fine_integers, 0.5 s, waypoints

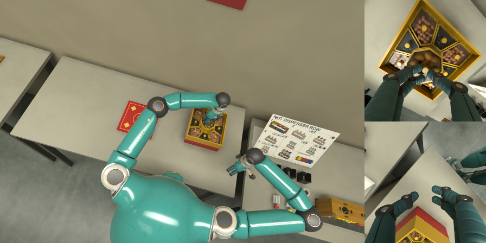R 345 -264 154, -1 0 -100, -82 58 1, 26, tips 0 -22 146, 12 21 147, -12 21 147. L 539 -56 172, 1 -1 -100, 68 -73 1, 5, tips 0 12 146, 12 -13 147, -12 -7 146. Base. Camera -43 37 1208, 44 4 -89, 37 -92 14
34542,-26418,15442,14374,-27834,-90,2589,0,-2219,14556,1152,2105,14710,-1152,2055,14664,53934,-5588,17153,29166,11412,76,509,0,1246,14615,1151,-1272,14693,-1152,-675,14612,0,0,0

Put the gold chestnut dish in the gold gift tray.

34562,-26390,15492,14373,-27838,-100,2562,0,-2230,14554,1152,2117,14706,-1152,1993,14632,54216,-6186,16896,29132,11393,141,0,0,741,14408,1151,-689,14519,-1152,-601,14512,2,17,0
